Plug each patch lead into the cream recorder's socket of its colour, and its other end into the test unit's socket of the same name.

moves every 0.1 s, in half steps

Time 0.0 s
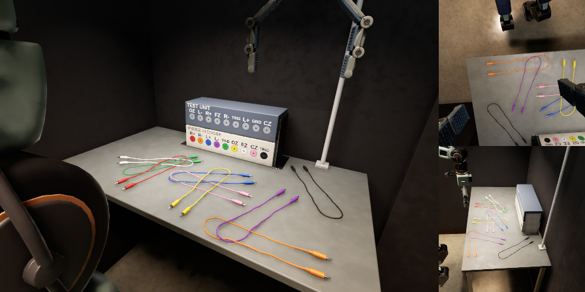C523 R532507350501600500405501530138e472436285

hold
R497508512502496498500
R493518531507492497500
R485532556511486498500
R482546580515480497500
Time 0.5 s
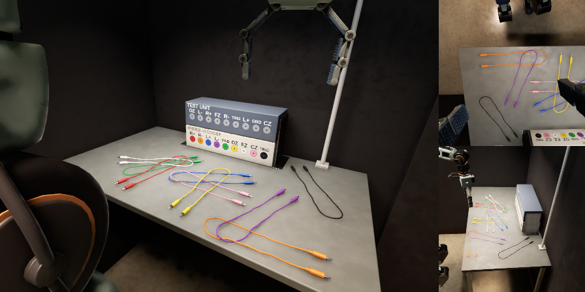C523 R530513359502600506403500522138e472436286

R478556596519476496500
R477560603521474497500
R476560605523474497500
R475560603523474499500
R475556599523474499500
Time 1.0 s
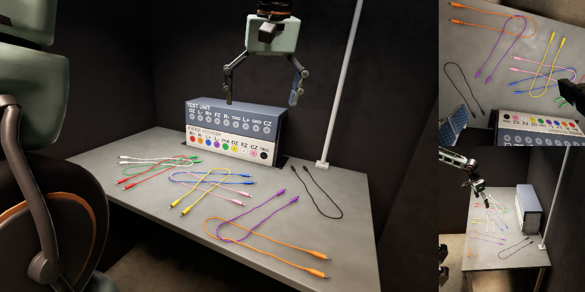C523 R523529386499597525400500498138e475438297

R478554596520476501500
R482544578518480502500
R487532557514486501500
R493516529510492500500
R498504510
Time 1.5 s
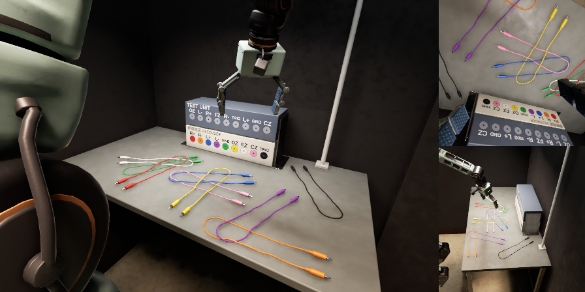C523 R519538402494593536401500484138e478442307

hold
R500500500
hold
B504502500
B515507500
B530513499
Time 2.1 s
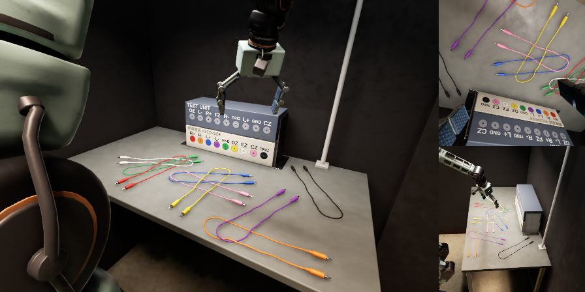C523 R519537404494593536401500484138e478442310

B542518499
B549522499
B550522499
B547521499
B537516499
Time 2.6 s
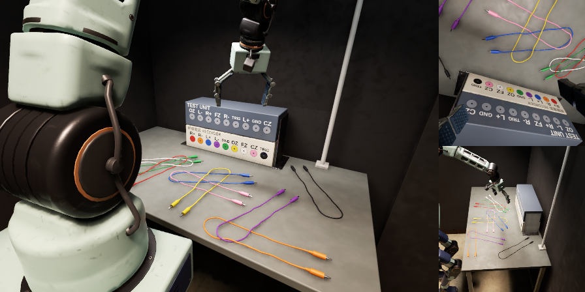C523 R516538432495593536401500485138e476442337

B524511499
B510504500
hold
hold
hold
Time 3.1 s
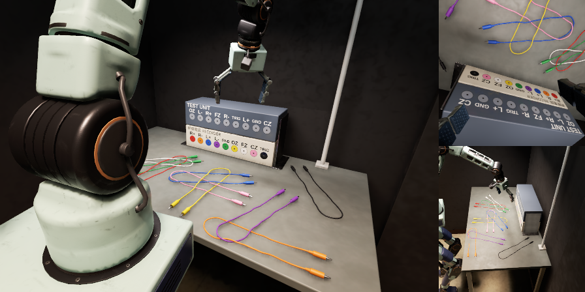C523 R516538438495593536401500485138e475442344

hold
hold
R502510492500514500494
R503524486500532500480
R503538478500550500500
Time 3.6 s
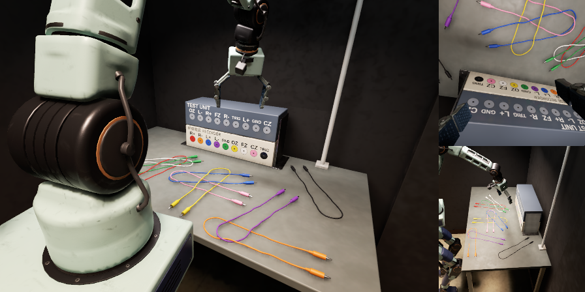C523 R516541437500593537400500501126e474442343

R505548470498564500471
R506556464498572500500
R506558464498576500482
R506558464498578500500
R506558464498578500476
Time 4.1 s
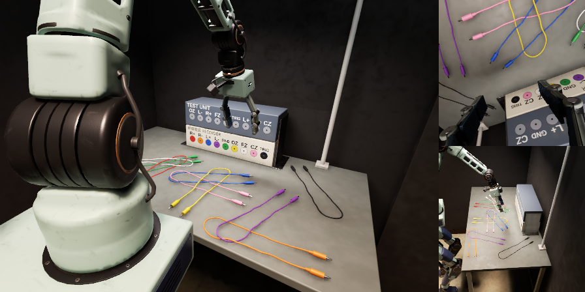C523 R518557427523594527424500565087e465442345

R505558462500580500500
R504556464500578500476e442530559
R504558464498578500500
R504558466498578500476
R506556462500578500500
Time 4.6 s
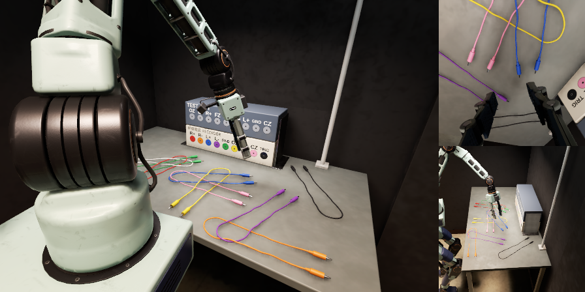C523 R519573417534594504487500599047e451451361

R504556464500576500479
R502556466500572500500
R503550470500564500488
R503536478500550500500
R502524484500534500500
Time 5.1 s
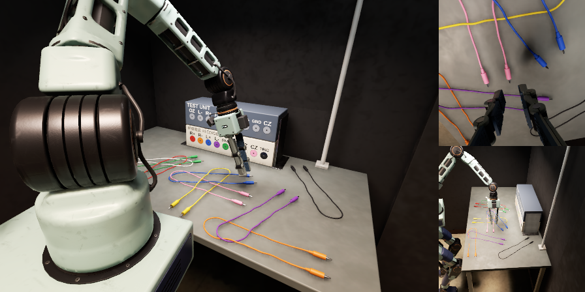C523 R520586409531594484544500590026e445465376

R500512492502516500500
hold
R500500500500500500500
hold
R500502500
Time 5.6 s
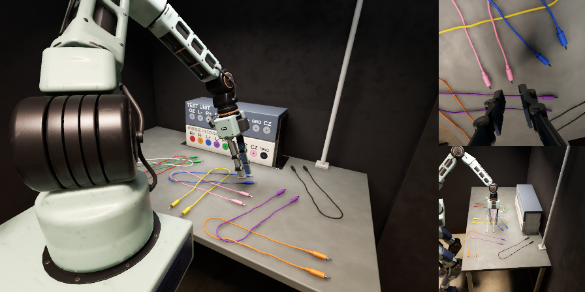C523 R520587408530594484549500587026e445466378

R500516500
R502536500500502500500
R504552501500504500500
R504558501500504500500
R502552500
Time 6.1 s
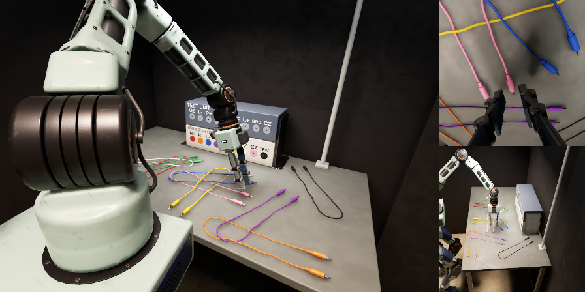C523 R521599408529594482551500586026e447473383

R500544500
R500530498
R500518500
R500510500
hold
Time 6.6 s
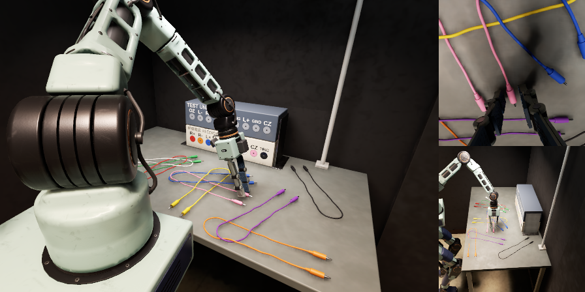C523 R521605408529594483551500586026e448477386

R500502500500502500500
hold
hold
R500506500
R500510500
hold
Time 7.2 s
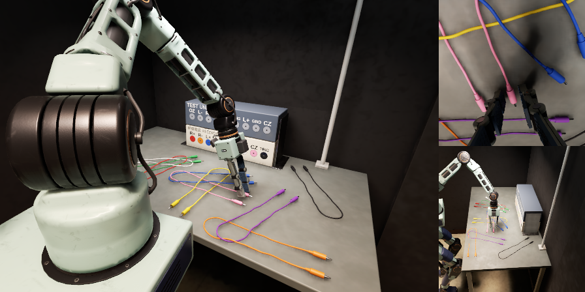C523 R521605408529594483551500586026e448477386

hold
R500510500500500500490
R500510500500500500490
R500510500500500500490
R502510500500500500490
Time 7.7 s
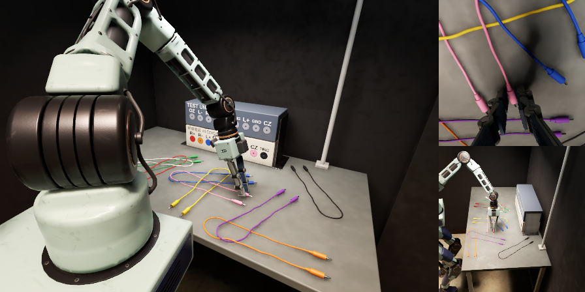C523 R520605408529594483551500586015e448477386

R500510500500500500492
R502508500500500500488
hold
hold
hold
hold
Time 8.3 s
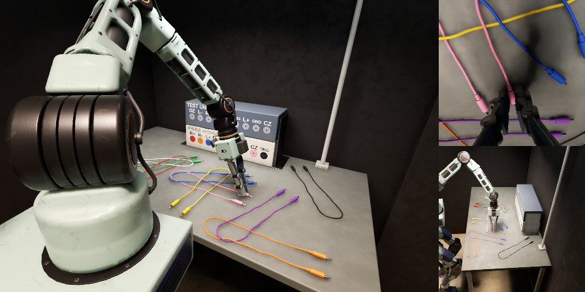C523 R520605408529594483552500586011e448477386

R501486504
R504462511500496500500
R506446528500476500500
R508448547498452500500
R511464560498434500500
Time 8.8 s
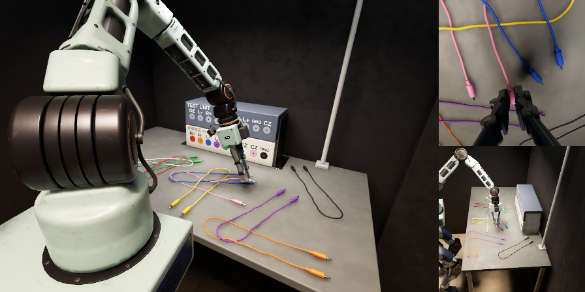C523 R522594416533594490528500596011e448471382

R511484562500428500500
R512490564500424500500
R510490564500422500500
R508492563502422502500
R510492564502420502500
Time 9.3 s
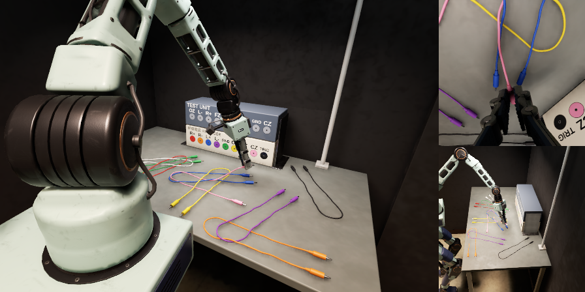C523 R524592434531594514457500590011e461464377

R512490566502420502500
R510492566500424502500
R512500564500432500500
R515510561502446500500
R517518551502468500500
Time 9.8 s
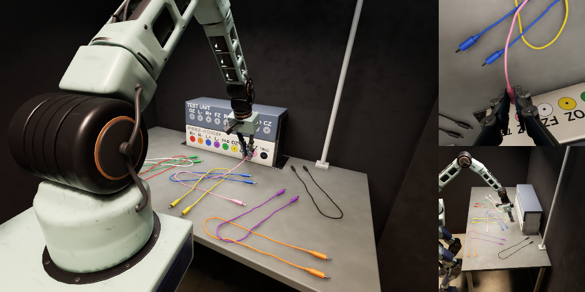C523 R528591451518594530413501550011e484464373

R515522534
R507514516500498500500
R503504505
hold
hold
hold
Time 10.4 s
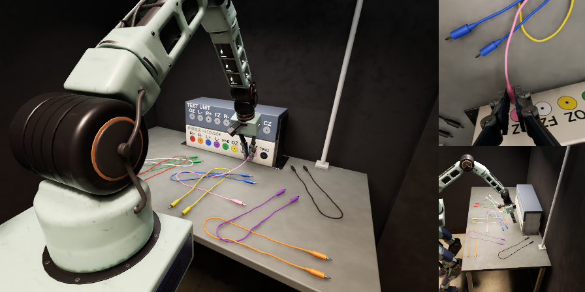C523 R530594455517594530412500548011e488469376

hold
R500500498
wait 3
R504500509
R510498521
R508500518
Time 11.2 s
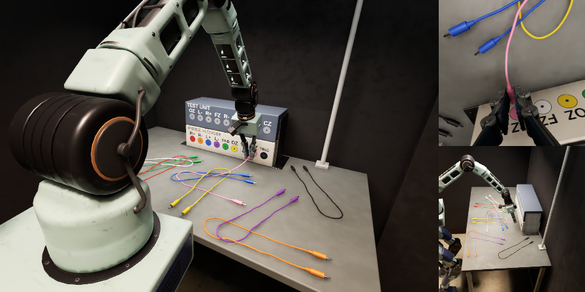C523 R531593456517594530412500548011e489470376

R506500512502500500500
R504500509
R506500510
R507500514
R509498516
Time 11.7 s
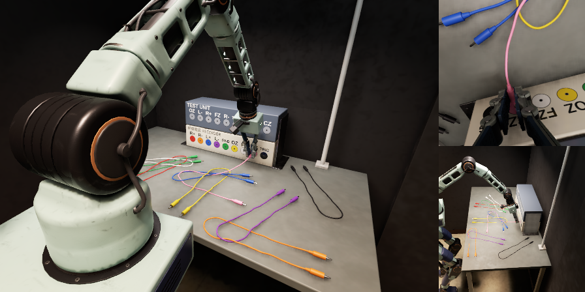C523 R532594460516594530412500548011e490472378

R510496519502500498500
R511496523505500497500
R513494523
R513494523507500497500
R512494521
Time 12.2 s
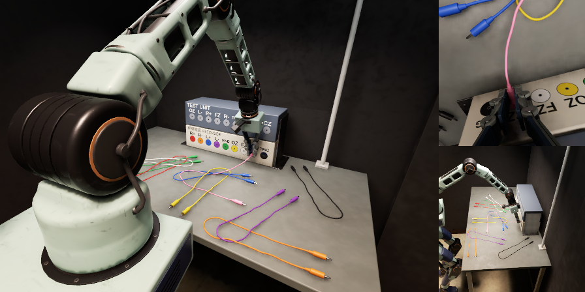C523 R534594462516594530412500548011e491474379

R510494519
R507494514505500497500
R503496507503500497500
R500498502502500498500
R498498498
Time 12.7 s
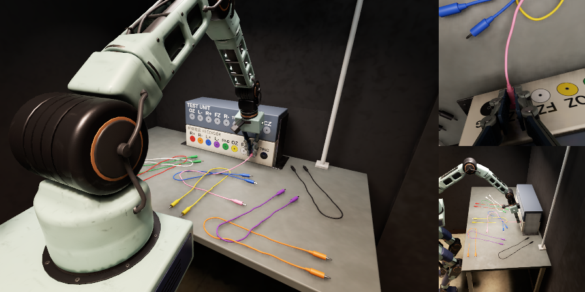C523 R534594462516594530412500548011e490474379

R497498495500500500500
hold
hold
R499498496500500500515
hold
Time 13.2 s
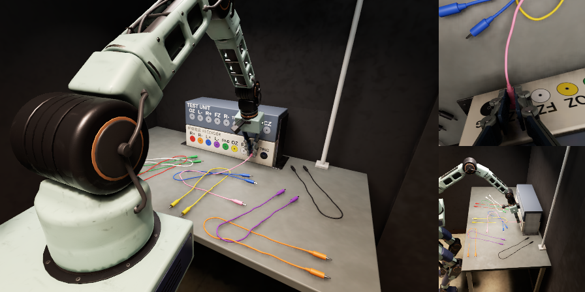C523 R534594462517594530412500548013e490474379

R498498498
hold
R498498500
R495480493
R497462485500498500500
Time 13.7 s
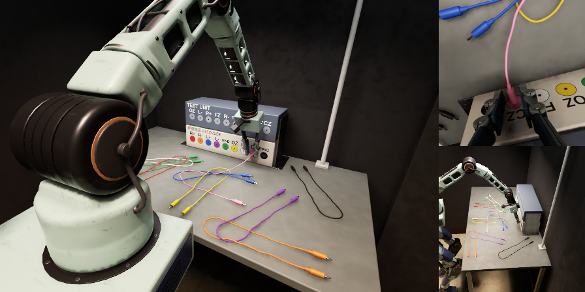C523 R533592461517594530412500548026e490472378

R519454471502486500500
R548458462502472498500
R579482460504460499500
R600504465506450499500
R615516473506452501500
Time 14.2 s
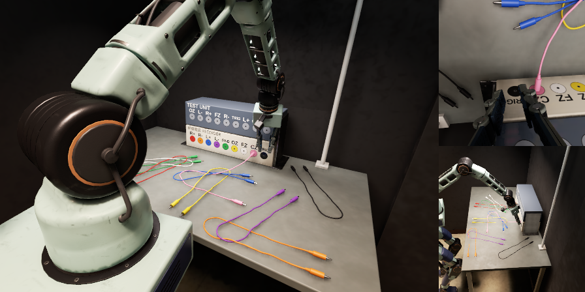C523 R548584452509593537402501521026e507469363

R617514483508462502500
R616514496508472500500
R616512506508482500500
R609512517506490499500
R596510520506496499500
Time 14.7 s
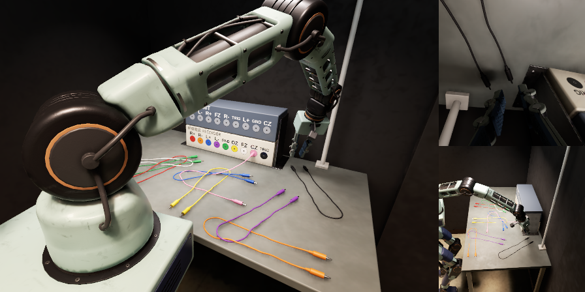C523 R580588451498590543400499498026e530491357

R572506518
R553502512
R525500508503500497500
R507500504
hold
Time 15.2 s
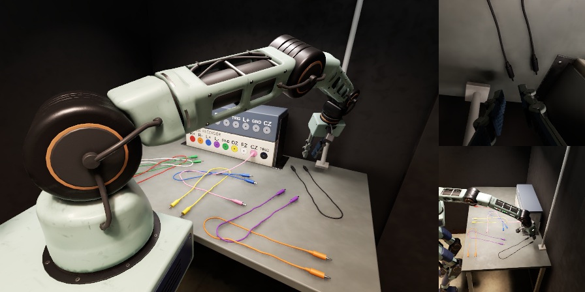C523 R592589453499589545400500497026e533505361

hold
hold
hold
R498516500
R498534500500498500500
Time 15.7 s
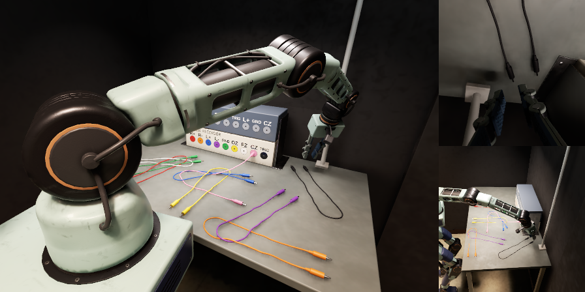C523 R591591453499589545400500497026e533505361

R498550500
R496554499500498500500
R496550501500498500500
R498540500
R500530500
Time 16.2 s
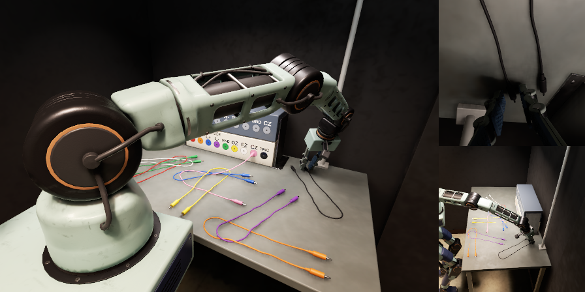C523 R591604453498589545400500495026e534513362

R500518500
R500514500
R500514500500500500490
R500514500500500500490
R502514500498500500490
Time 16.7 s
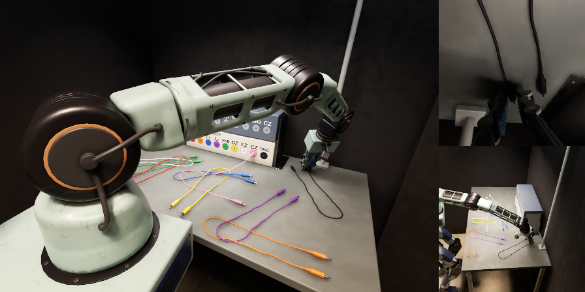C523 R591604453498589546400500495015e534514361

R502514500498500500483
hold
R502512498
hold
hold
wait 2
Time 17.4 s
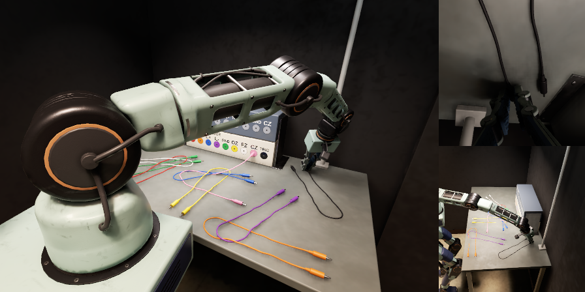C523 R591604454498589546400500495010e534514362

R502512498498500500515
hold
hold
hold
hold
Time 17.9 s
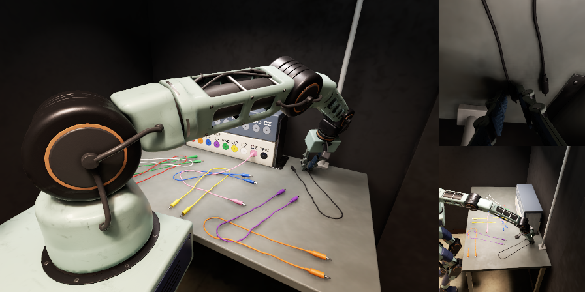C523 R591604454498589546400501495024e534515362

hold
R496504499
R496488499
R498462498
R502436498
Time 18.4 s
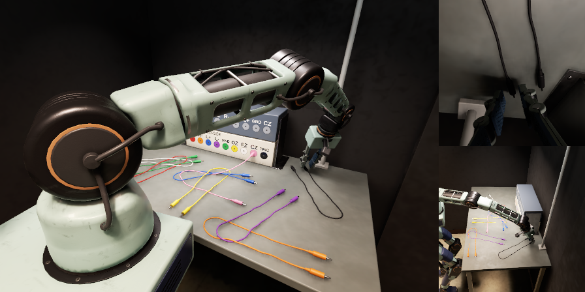C523 R591598453498589545400500495026e534511361

R500436498
R500452502
R500472500
R500488500
hold
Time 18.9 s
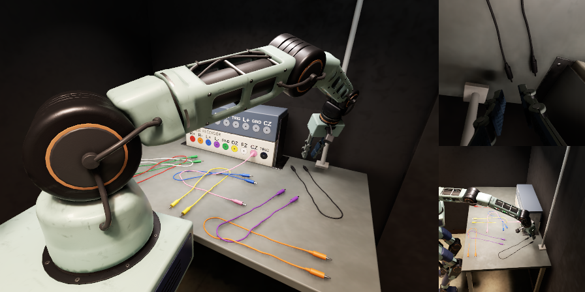C523 R591589453498589545400500495026e533505360

hold
R500524500
R500548498
R500562498
R498558498
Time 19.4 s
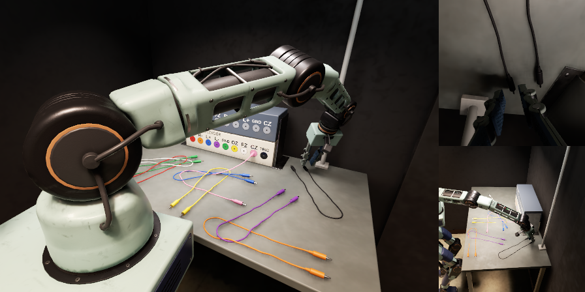C523 R591599453498589545400500495026e534510361

R498544500
R500528500
R500514500
R500508500500500500490
R500508500500500500490
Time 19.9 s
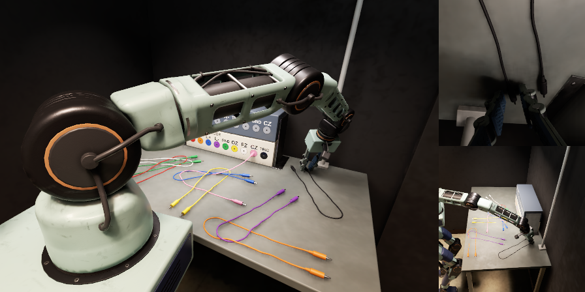C523 R591604453498589546400500495022e534513361

R500508500500500500490
R500508500500500500491
R500508500498500500492
R500506500498500500494
R500506498500500500494
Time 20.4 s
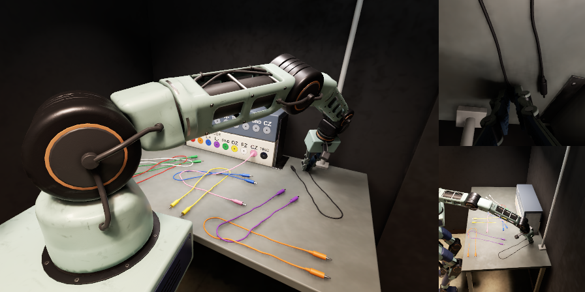C523 R591604453498589546400500495011e534513361

R500506498500500500495
hold
hold
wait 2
R496486499
R490464498
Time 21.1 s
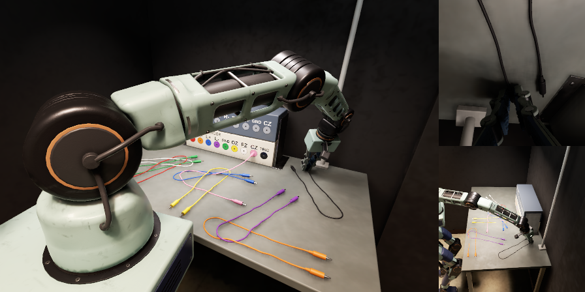C523 R590602453498589546400500495011e534512361

R482434498
R470420495
R447430488500502502500
R422448480
R403472474500506500500
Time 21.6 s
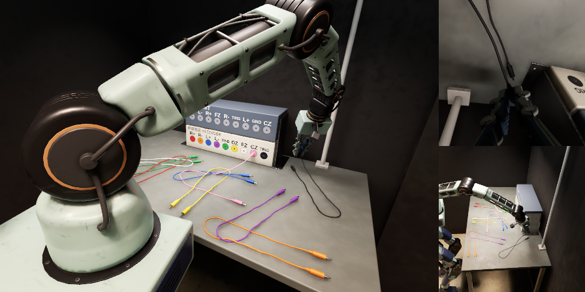C523 R576585450499589546400501497011e530488355

R391490473498512502500
R386500476498526502500
R389502483498540502500
R394504486498550502500
R403506492498554502500
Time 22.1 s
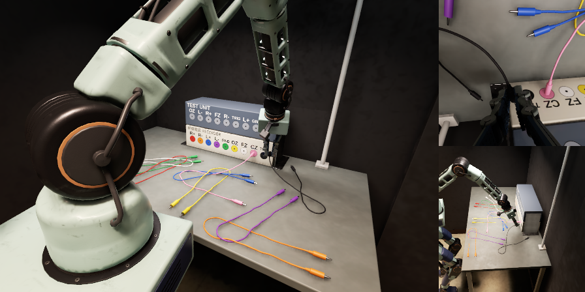C523 R546585445514589544405500531011e509464357

R433516505498544500500
R467532519498530500500
R492540525500516500500
R507534522
R508522512
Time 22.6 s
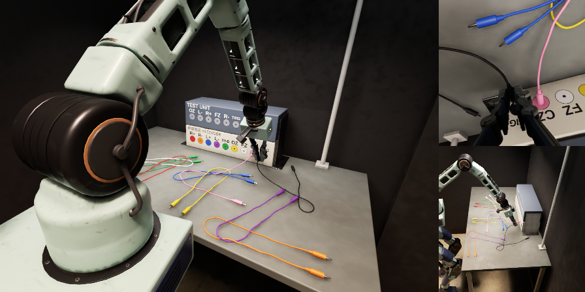C523 R540593450522589540413500549011e493465370

hold
hold
hold
R504500509
R507498516498500502500
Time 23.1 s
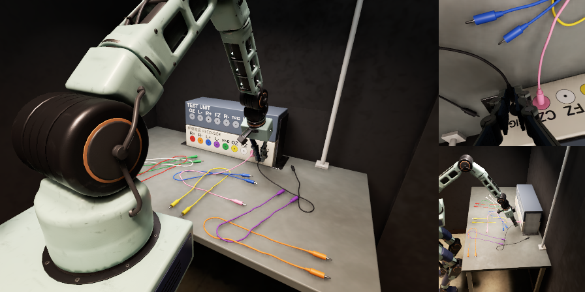C523 R541593451522589540412500548011e494467371

R508498518
R509498516
R509500514502500498500
R509500516
R510498519502500498500
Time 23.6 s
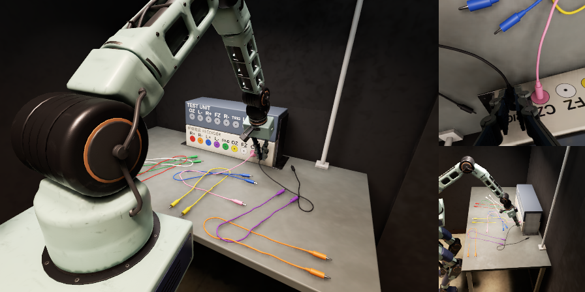C523 R543593455522589539412500548011e494469373

R513496523505500497500
R513494523
R514494528507500495500
R513494523
R510492519
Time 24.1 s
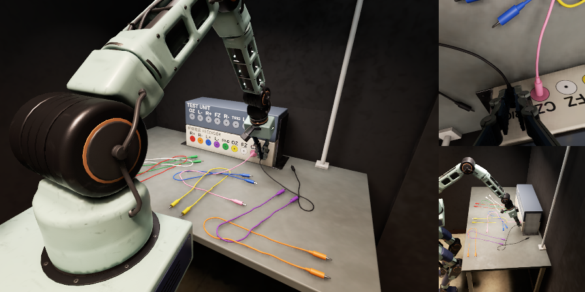C523 R544593456522589539412500548011e495471374

R507494514505500497500
R503496507502500498500
R500496502
R498498498502500500500
R497498495
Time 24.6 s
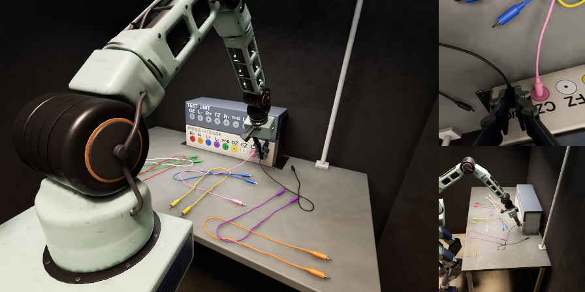C523 R544593456522589540412500548011e495470374

hold
hold
R497498497498500500515
hold
hold
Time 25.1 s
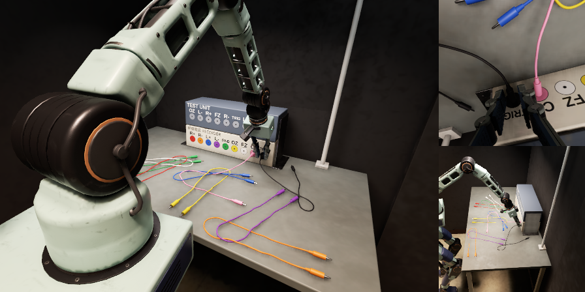C523 R543593456522589540412500548026e494470374

hold
R500498498
R496480491
R489460483500496502500
R474450470500480502500
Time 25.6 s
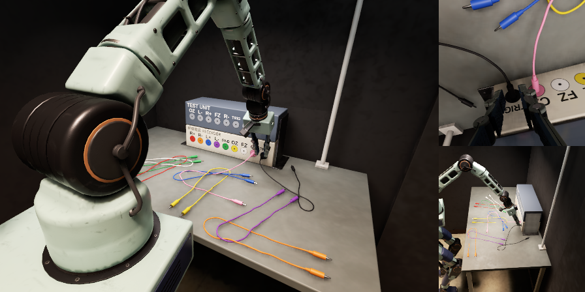C523 R541587453520589540411500545026e494467371

R458456458498460502500
R445476453498440502500
R437498453498426502500e583490416
R434506454498422502500e583508424
R434506454497422503500
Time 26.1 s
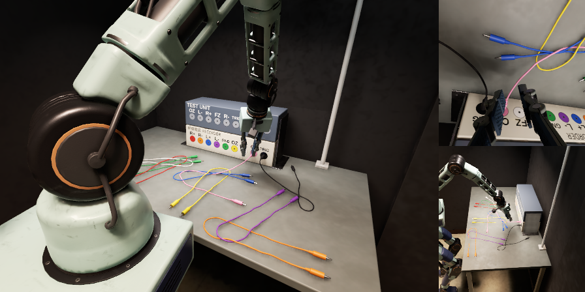C523 R526583441495590543401501487026e508460351

R433506452495420503500
R437506453498420502500
R435508452498420502500
R437506451498424502500
R437506451498424500500
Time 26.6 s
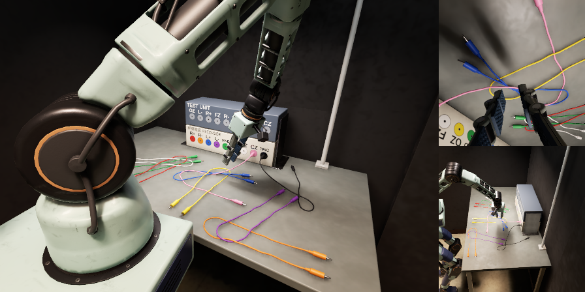C523 R509585427469591526436501423026e521465341

R435506450498422500500
R437506451498422500500
R439508451498422500500
R437506451498422498500
R439506451498424498500
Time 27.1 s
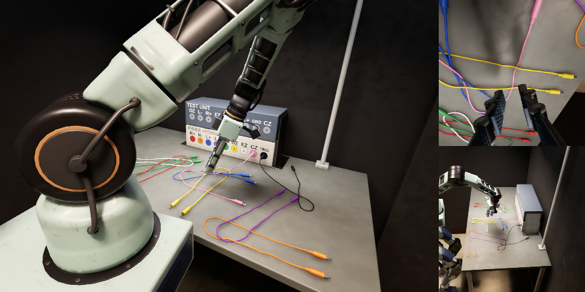C523 R491587414462593499504501400026e524469343

R439506451498422498500
R441504452500424498500
R439504451500422498500
R443506452500426498500
R445506455500428500500
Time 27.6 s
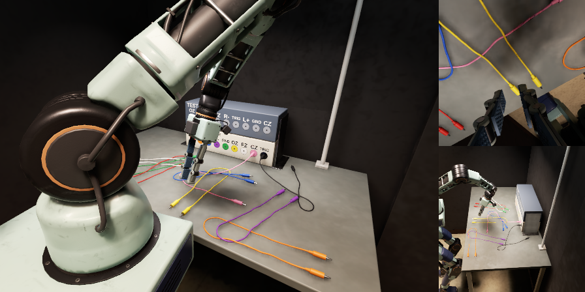C523 R475588400475594476570500428026e520470351

R450504458500434500500
R462502469500450500500
R476502480500468500500
R488502491500484500500
hold
